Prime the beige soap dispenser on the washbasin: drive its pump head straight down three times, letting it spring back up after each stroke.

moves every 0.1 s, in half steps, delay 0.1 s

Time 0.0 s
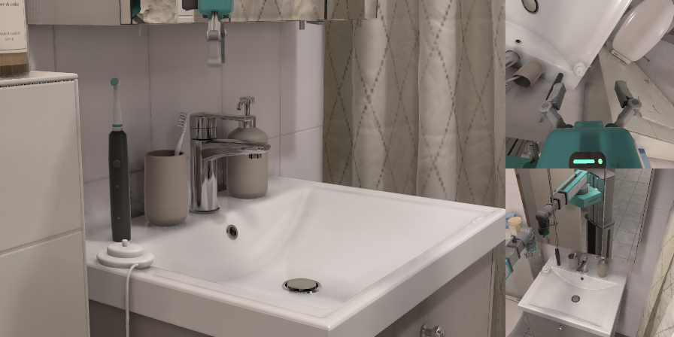C511 R489520500501600500497500400070e510471486

hold
R500502500
R500510500e500510500
R500520500e500520500
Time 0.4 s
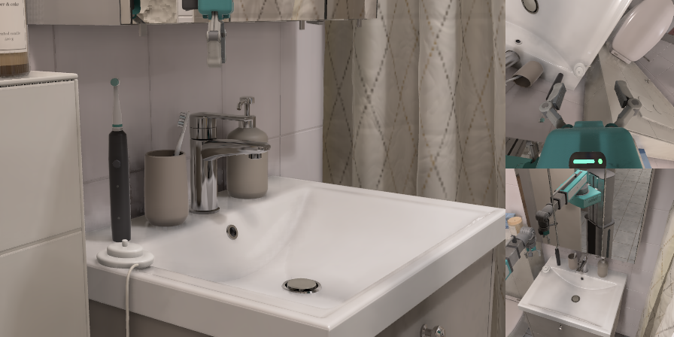C511 R489520500500600500497500400070e509472486

R500528500e500530500
R500538500e500536500
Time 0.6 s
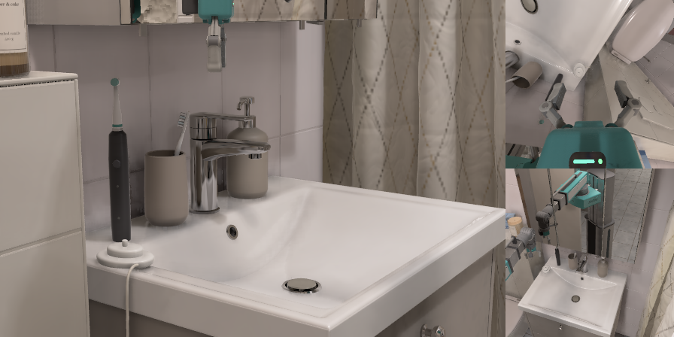C511 R489523500500600500497500400070e510475486

R500546500e500542500
R500554500e500544500
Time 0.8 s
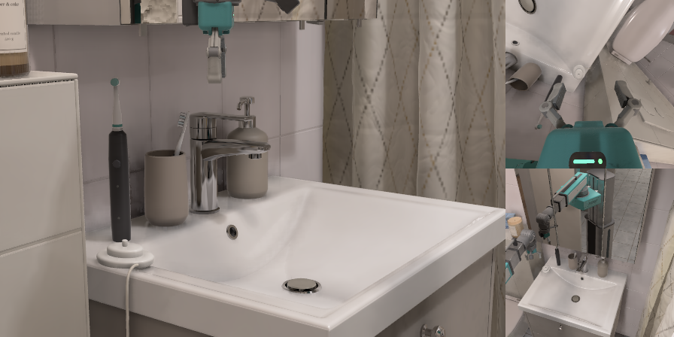C511 R489527500500600500497500400070e510480486

R500558500e500544500
R500556500e500544500
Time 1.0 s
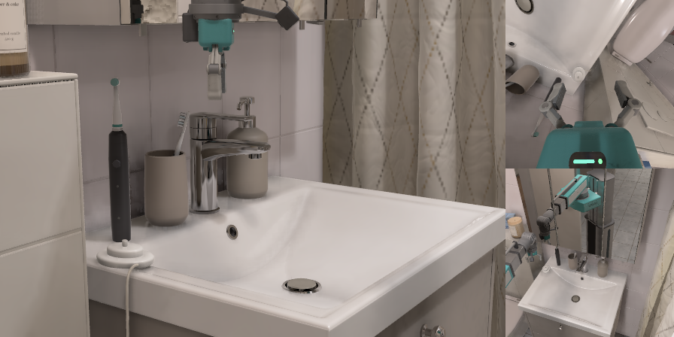C511 R489532500500600500497500400070e510485486

R500558500e500544500
R500556500e500544500
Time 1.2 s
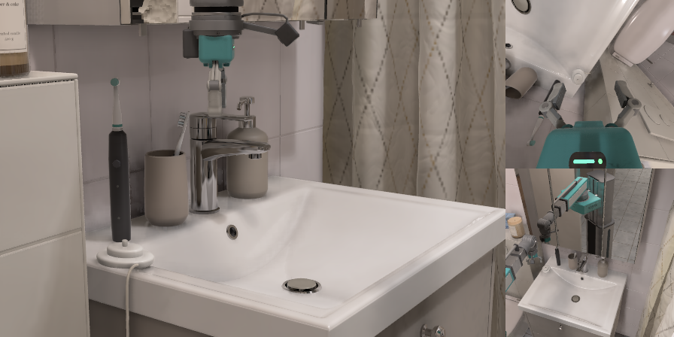C511 R489537500500600500497500400070e510490486

R500556500e500544500
R500558500e500544500
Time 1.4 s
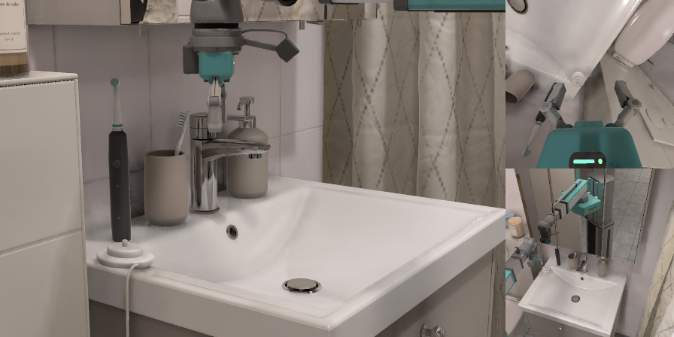C511 R489541500500600500497500400070e510492486

R500558500e500544500
R500558500e500544500
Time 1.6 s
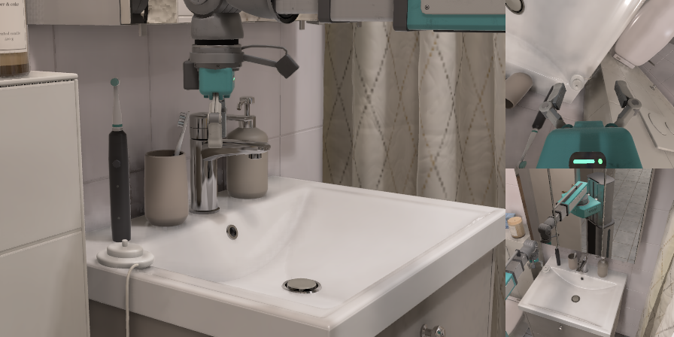C511 R489546500500600500497500400070e509497486

R500558500e500544500
R500556500e500544500
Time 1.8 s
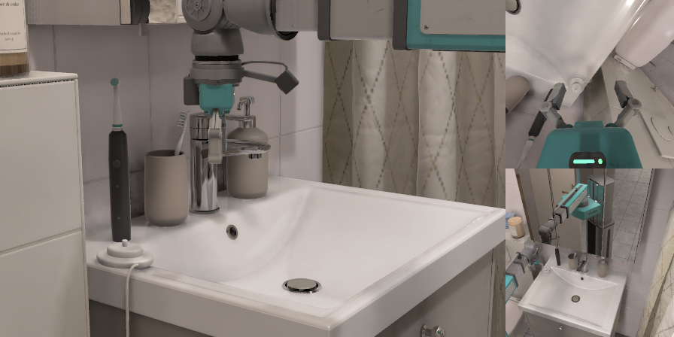C511 R489552500500600500497500400070e509505486

R500556500e500544500
R500558500e500544500
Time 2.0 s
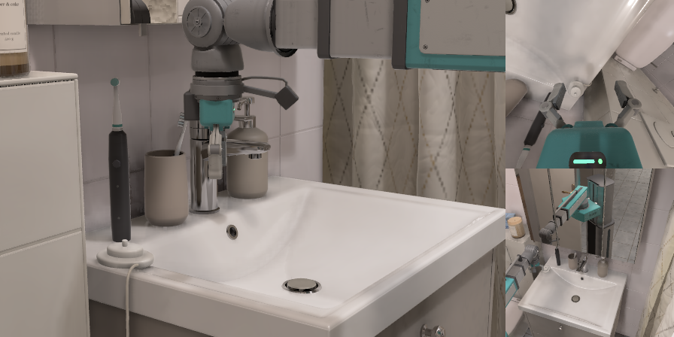C511 R489557500500600500497500400070e509510486

R500556500e500544500
R500556500e500542500
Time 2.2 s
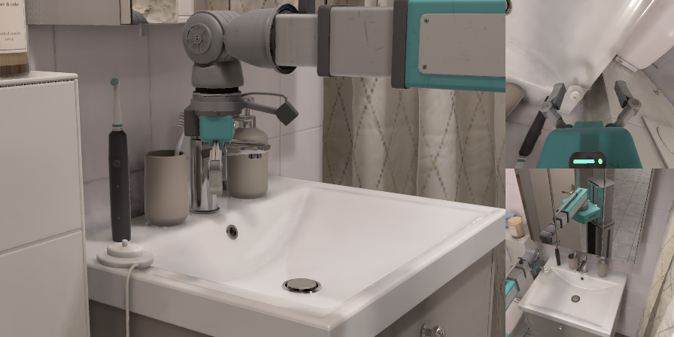C511 R489562500500600500497500400070e509515486

R500556500e500544500
R500556500e500544500
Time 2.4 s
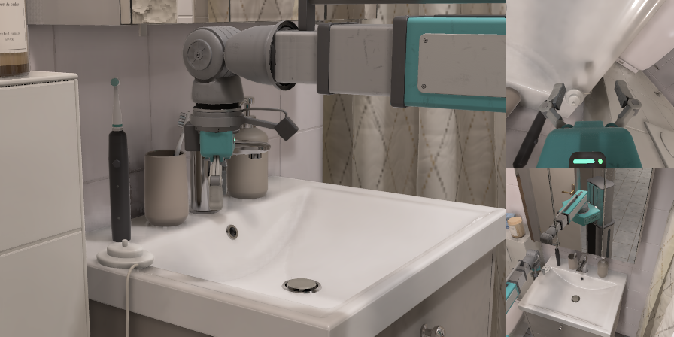C511 R489567500500600500497500400070e509520486

R500556500e500544500
R500554500e500544500
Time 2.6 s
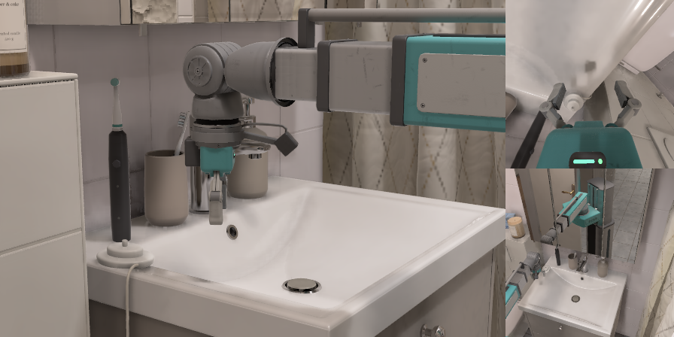C511 R489571500500600500497500400070e509522486

R500546500e500544500
R500536500e500536500
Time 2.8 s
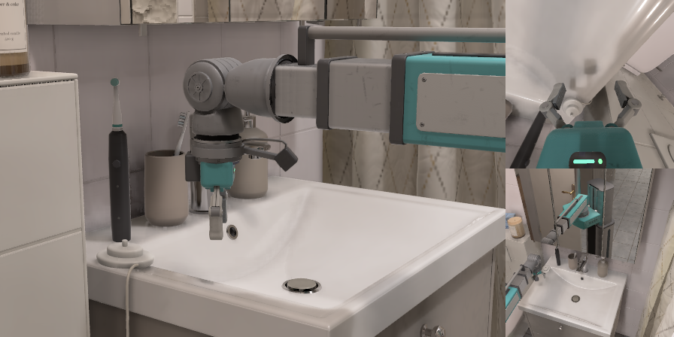C511 R489577500500600500497500400070e509530486

R500522500e500522500
hold
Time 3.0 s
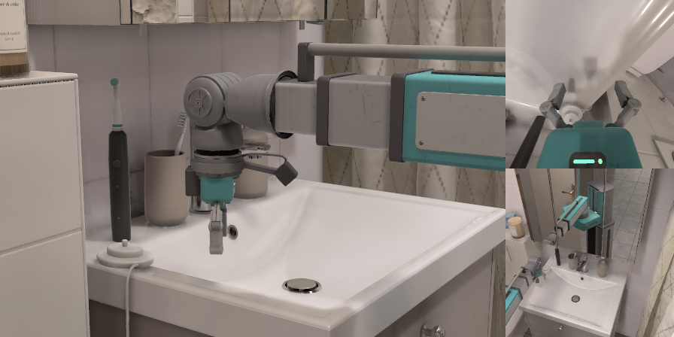C511 R489580500500600500497500400070e509532486

hold
hold
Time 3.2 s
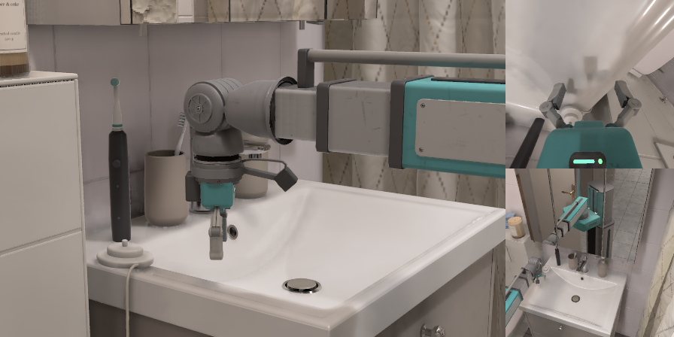C511 R489581500500600500497500400070e509532486

hold
R511500509499512502483
R525500522498526507500
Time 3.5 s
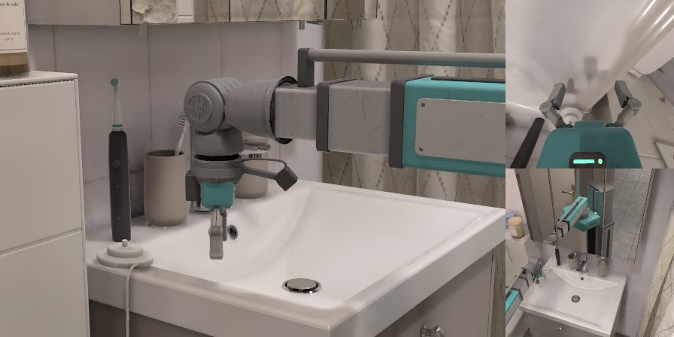C511 R489581500500600500496500400070e511532487

R543500540495544510500
R553498553491558513500
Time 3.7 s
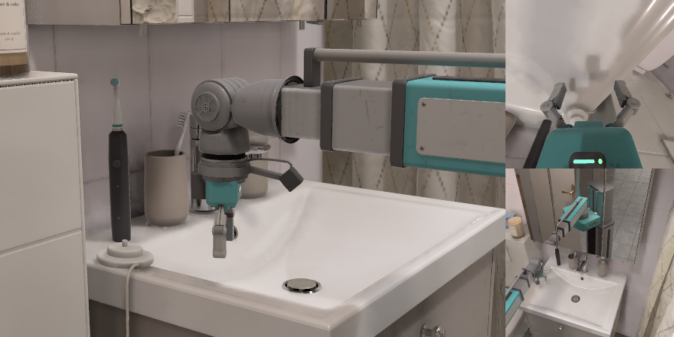C511 R493581503497600499483498401063e516532491

R555498561490566515500
R555496565491568517500
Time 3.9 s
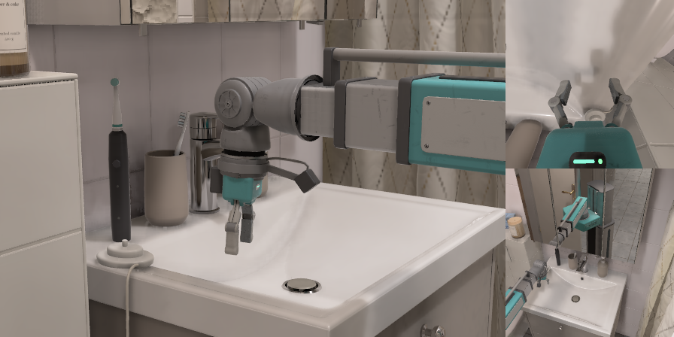C511 R499581510491600496461493408053e524532497

R551494568489570518500
R549492567486568517500
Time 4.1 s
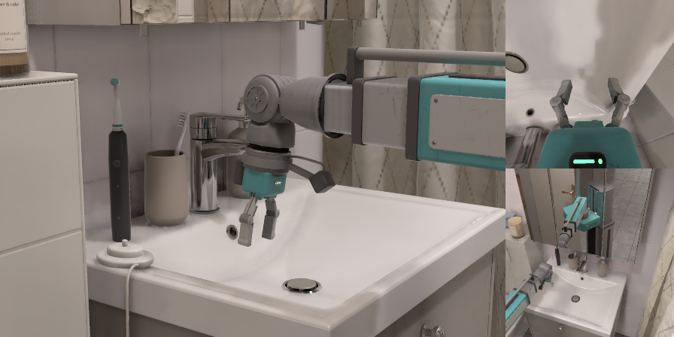C511 R505581517483598496439486422053e532533503

R546492570486568517500
R542490573486568517500
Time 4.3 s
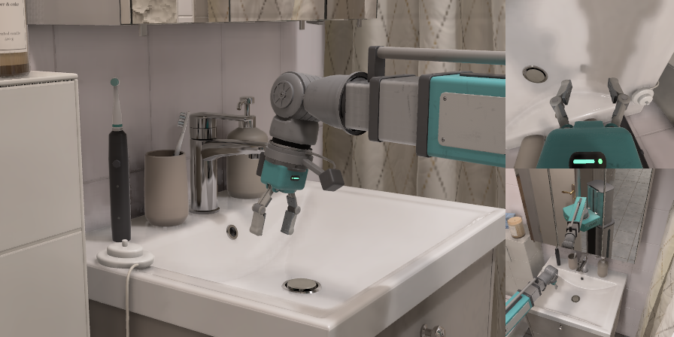C511 R510580524476597496422478441053e540533509

R537488575485568519500
R535488577483568520500
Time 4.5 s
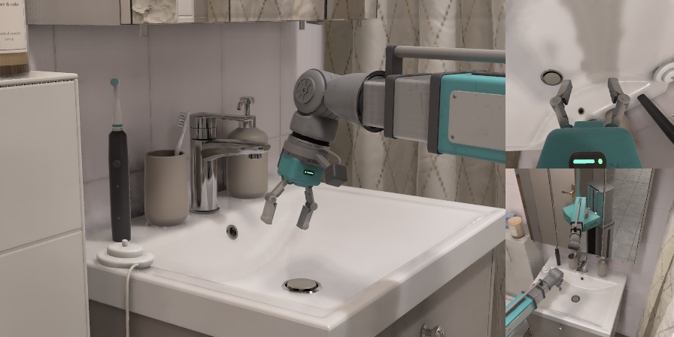C511 R515579533468595497412470465053e546532515

R533486578481566520500
R529486579480564523500
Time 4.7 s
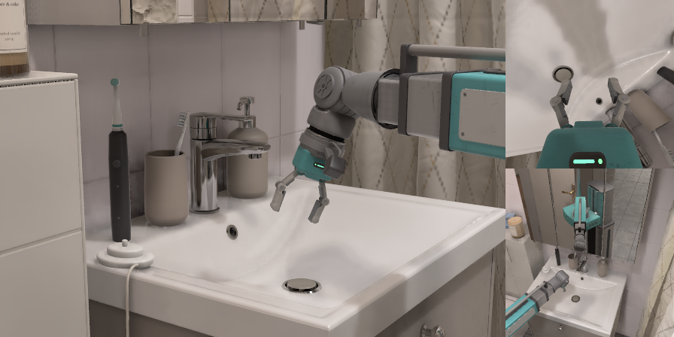C511 R518578539463593499408463484053e549532518

R526484580480564523500
R524480583478564523500
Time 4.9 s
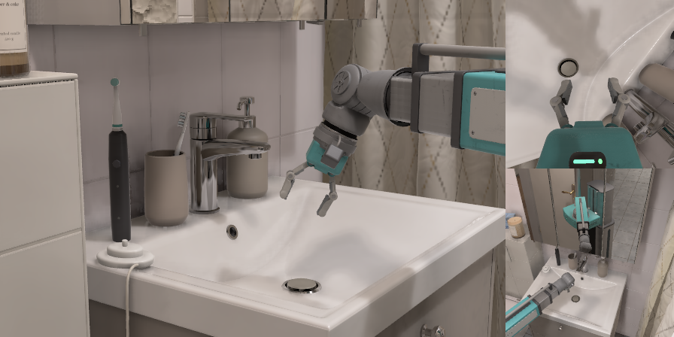C511 R521576547455589502411455509053e555533524

R520478582476562526500
R516478583475562528500
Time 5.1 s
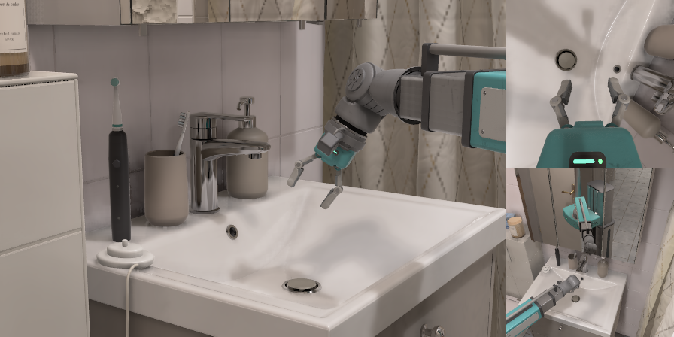C511 R524573559447584508424448540053e561532534

R512476584474560531500
R508472583472558531500
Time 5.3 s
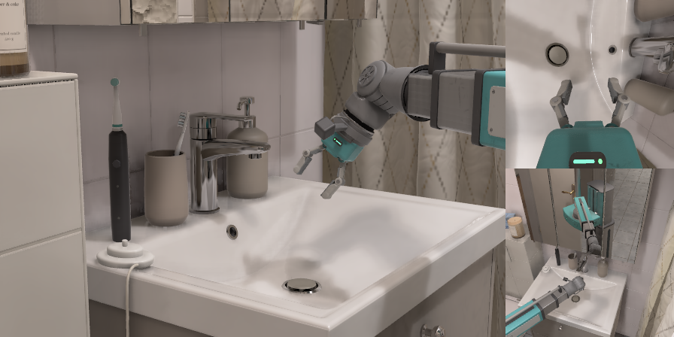C511 R526571568440579513442446561053e565533540

R503470582468554534500
R497468582467554537500
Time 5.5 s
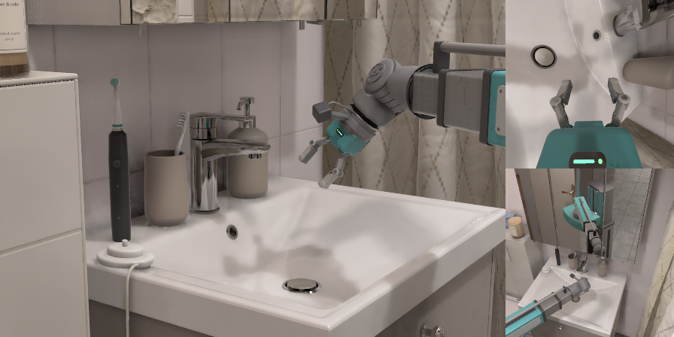C511 R527568577434573518464448577053e568533546

R491466582468552539500
R484464580466548539500
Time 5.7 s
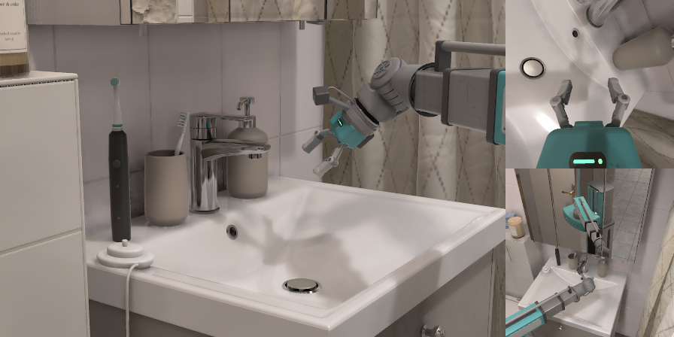C511 R526565586428566523488455589053e569533553

R473460577464544542500
R466458575465542544500
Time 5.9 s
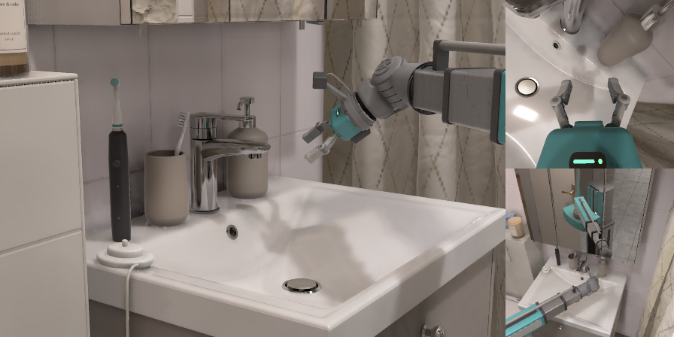C511 R524561595423558528510467594053e568533559

R460460564468534541500
R461464551475526536500
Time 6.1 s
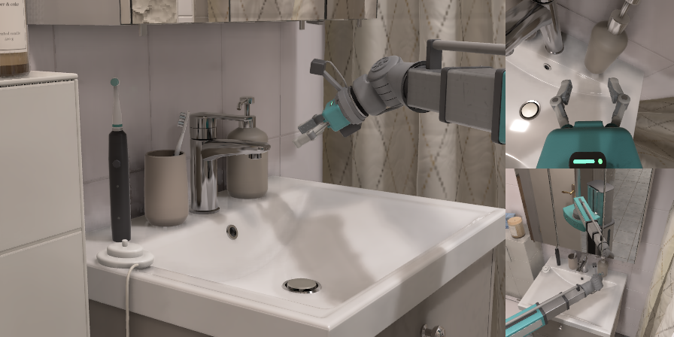C511 R520556603419549533528483594053e566533564

R467472537483516526500
R475480522491510517500
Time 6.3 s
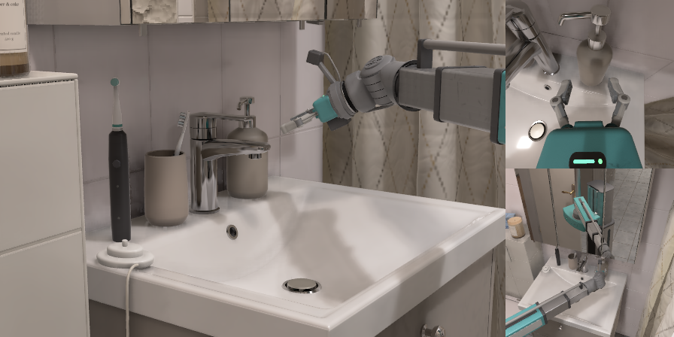C511 R516553608417542536538495593053e563533567

R484488511496504509500
hold
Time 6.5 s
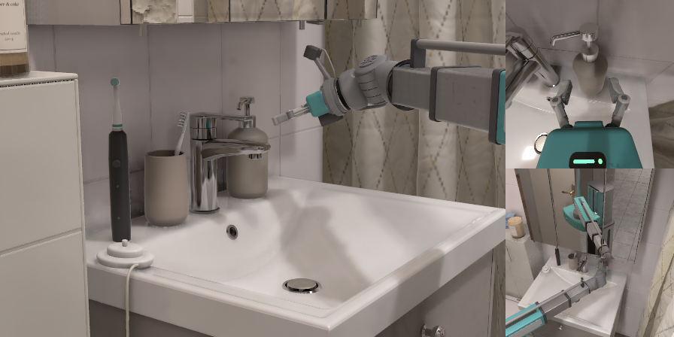C511 R514551610415538537540500591053e562533568

hold
hold
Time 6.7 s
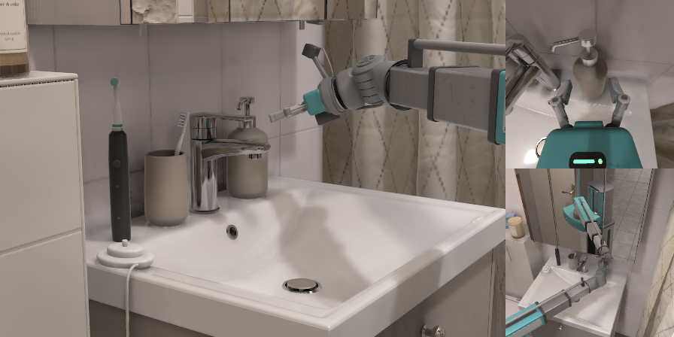C511 R513551611415538537540500592053e562533568

R489504505499500496500
R474508512498500494500
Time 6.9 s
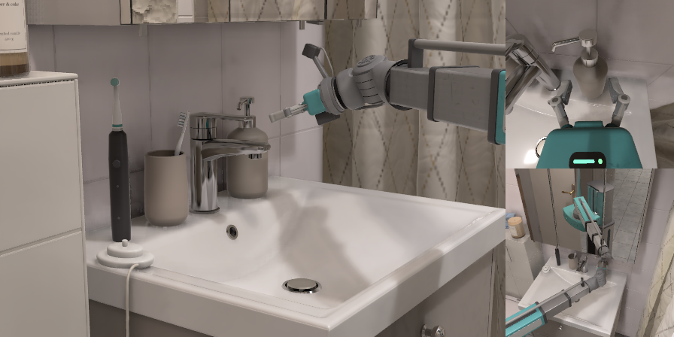C511 R513551611415538537540500592053e561533569

R458510519498500494500
R450510523496500495500
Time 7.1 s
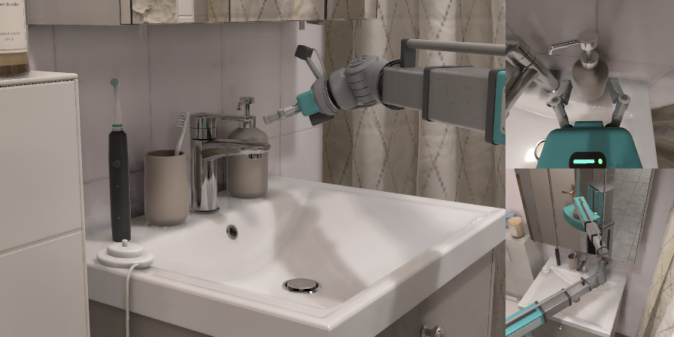C511 R508552613416541537540500592053e557533571

R452508522496500495500
R459504516
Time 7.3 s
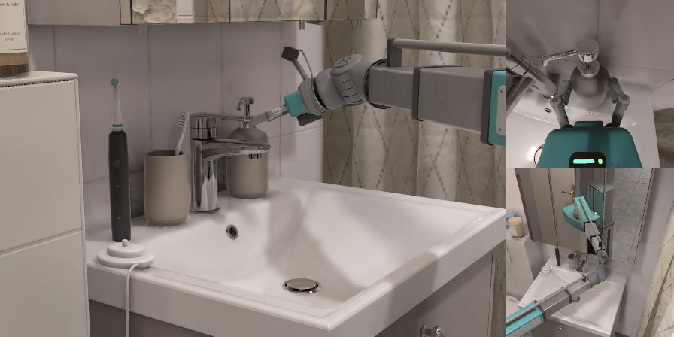C511 R504553615417542536540500592053e554533573

R472500510
R481500508
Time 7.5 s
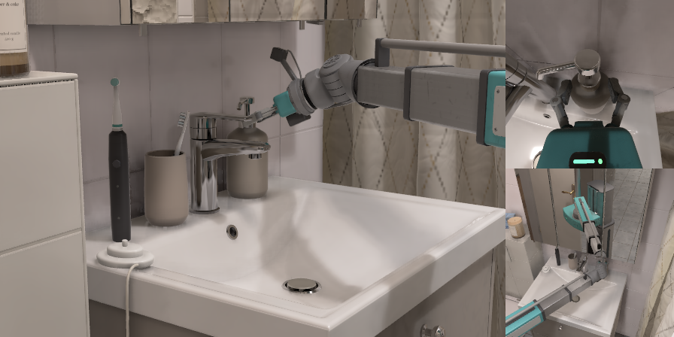C511 R499554617417543536540500592053e548533576

R489500505
hold
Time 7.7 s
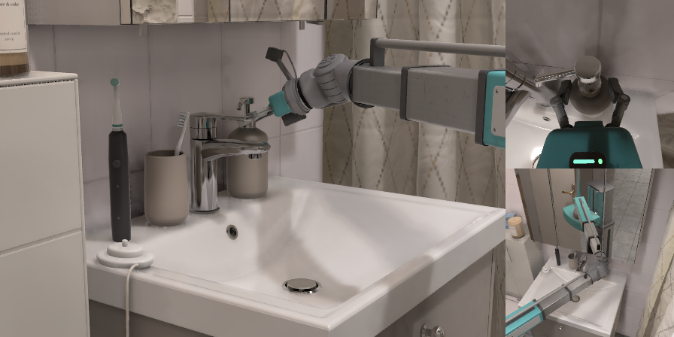C511 R498554617417543536540500592053e548533576

hold
R502500499500500500460
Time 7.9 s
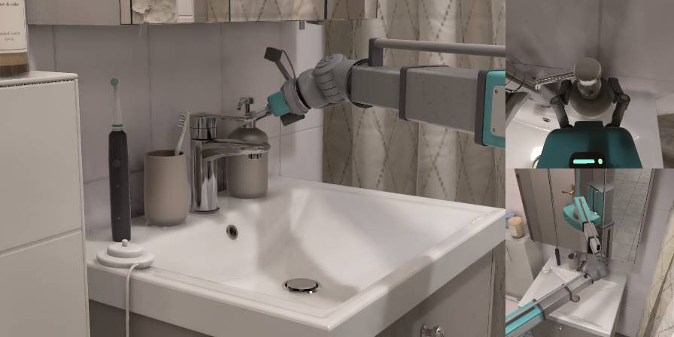C511 R498554617417543536540500592053e547533576

R502500499500500500460
R500500500500500500460
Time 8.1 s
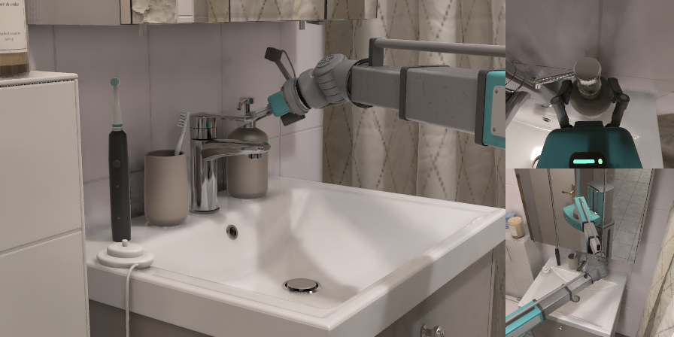C511 R498554617417543536540500592049e547533576

R500498500502500499460
R500500500502500499461
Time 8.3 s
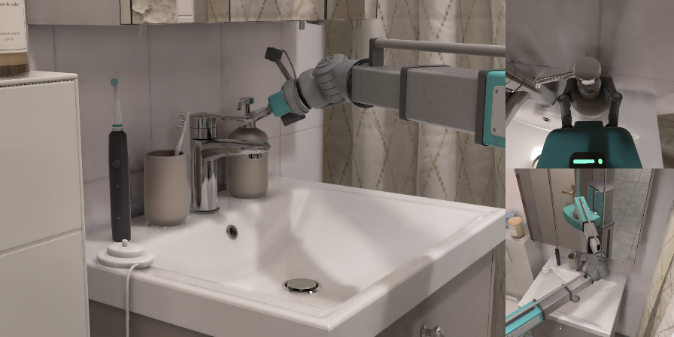C511 R498554617417543536540500592032e547533576

hold
R500500500500500500500
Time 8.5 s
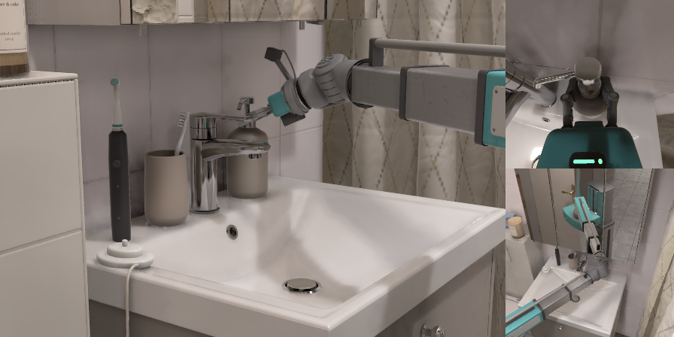C511 R498554617417543536540500592032e547533576

hold
hold
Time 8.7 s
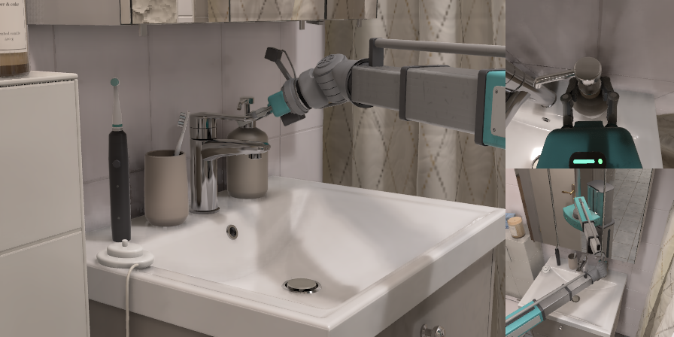C511 R498554617417543536540500592032e547533576

hold
R503494497501500502500
R507490494502500506500
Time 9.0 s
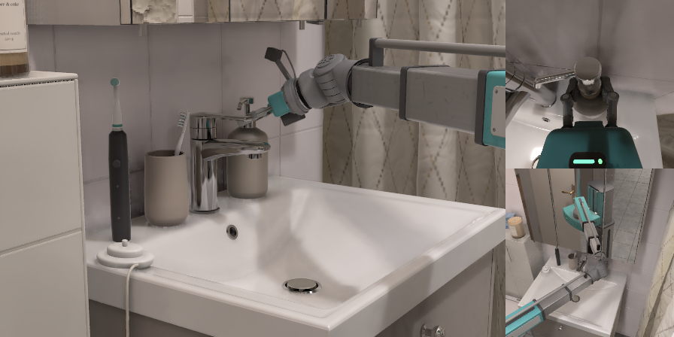C511 R498554617417543536540500592032e548532576

R518488489502498508500
R528492481504496505500
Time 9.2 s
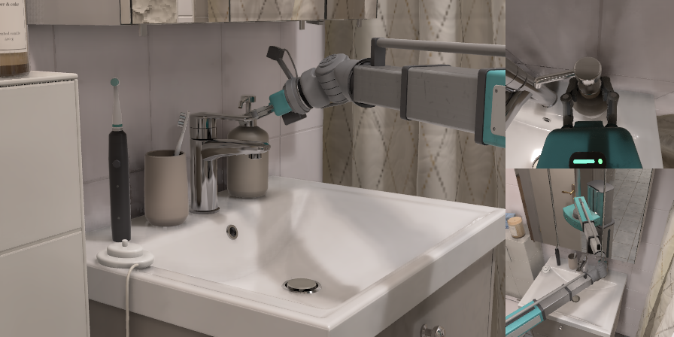C511 R500552616416540536540500592032e549532575

R545492468502490501500
R559494453500482500500
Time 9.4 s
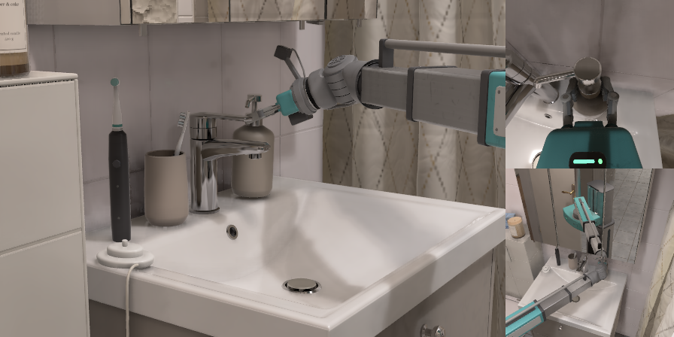C511 R504552613415540534537500593032e554532573

R569496442501476502500
R567498437501472502500
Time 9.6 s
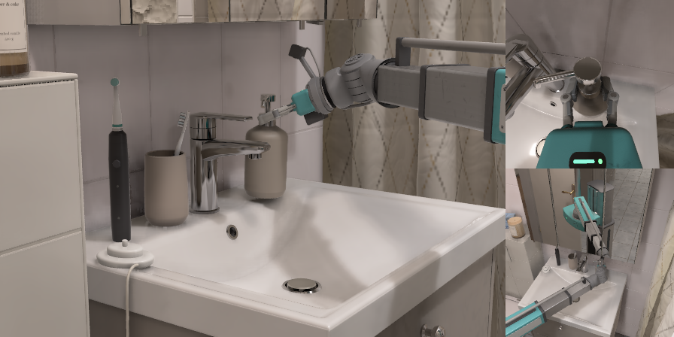C511 R509552609413540528531500595032e558532572

R561498432500468500500
R556496434500466500500
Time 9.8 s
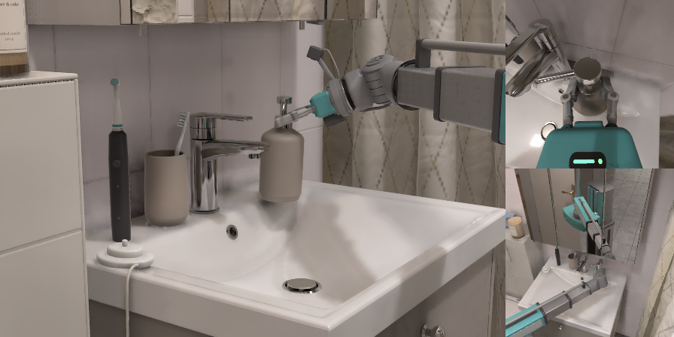C511 R517552602410539518520500598032e565533569

R545498435500464500500
R536498437501464502500
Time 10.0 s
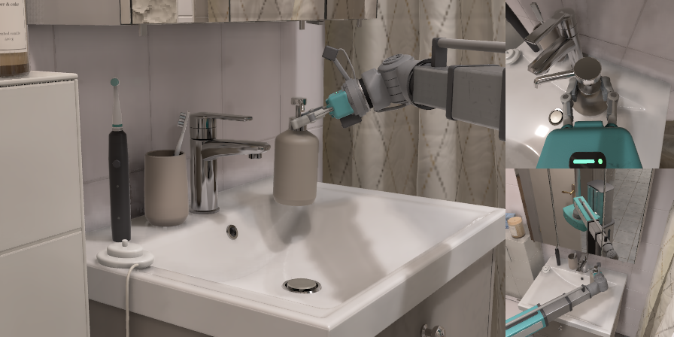C511 R523552593408540503504500600032e574532566

R528498438501464502500
R519498438500466500500
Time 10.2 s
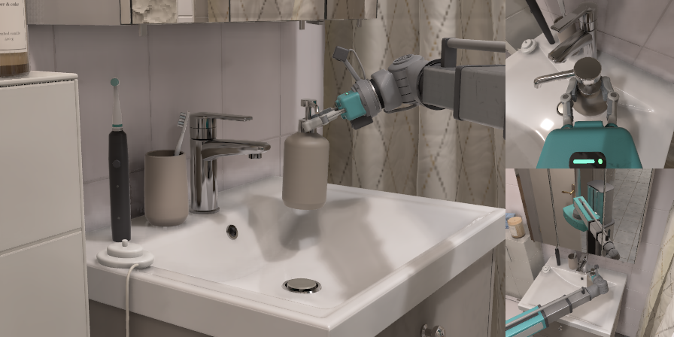C511 R526552586409540491491500600032e576532565

R512500440500466500500
R503498441501464502500
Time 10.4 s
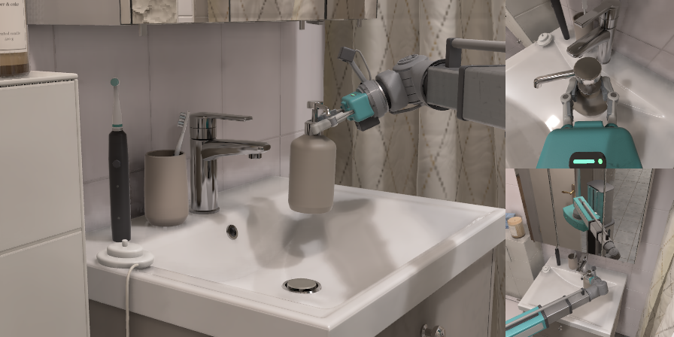C511 R528552581410540483481500598032e577532565

R494498443501464502500
R488498445500466500500
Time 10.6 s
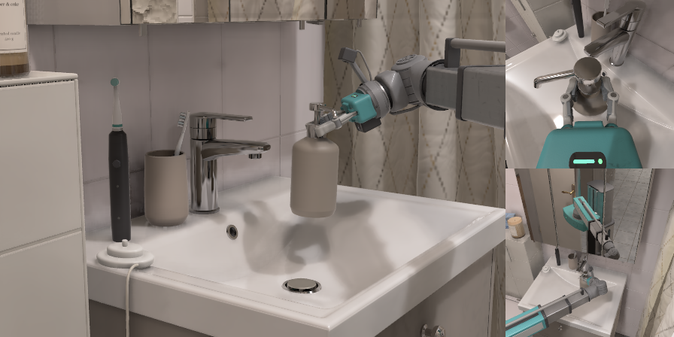C511 R527552573414540468465500594032e575532564

R480500447500466500500
R478498452500470500500
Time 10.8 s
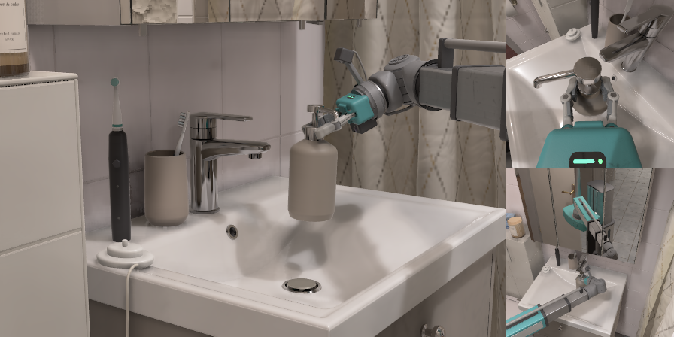C511 R525552567419540457454500589032e571532563

R481498464501478502500
R487498477501484502500
